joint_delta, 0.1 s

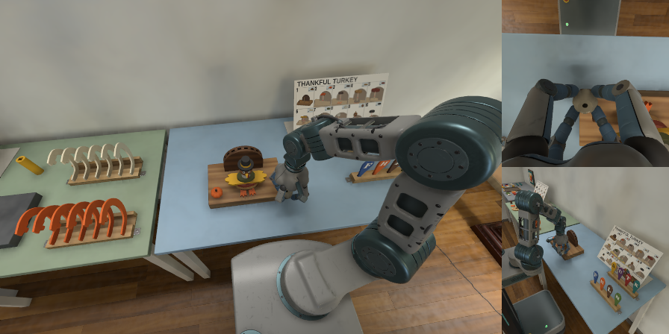R joints 78 -107 8 130 0 43 -17, 348 -19 98, 0 0 -100, 68 73 0, 38, tips 0 -29 157, 27 0 157, 0 28 157, -27 0 157. Torso joints 580. Base. Head -7 54. Camera 12 153 742, 58 -8 -81, -13 -99 0

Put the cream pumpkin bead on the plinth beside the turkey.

R479524512449500538585485t500508497i485500494m500485494r515500494 B500500500
